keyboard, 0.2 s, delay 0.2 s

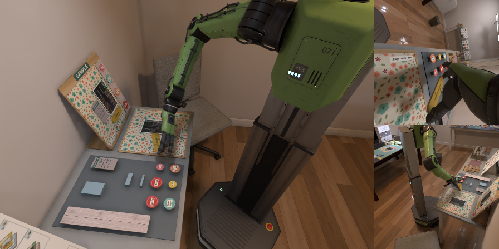R -100 687 605, -58 80 -14, 32 7 -95, 96, tips 10 -6 123, 27 143 97, 4 115 125, -15 134 108. Base. Camera 761, 3 69 72, 100 -4 0

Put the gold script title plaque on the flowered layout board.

B 0 0 -4.6
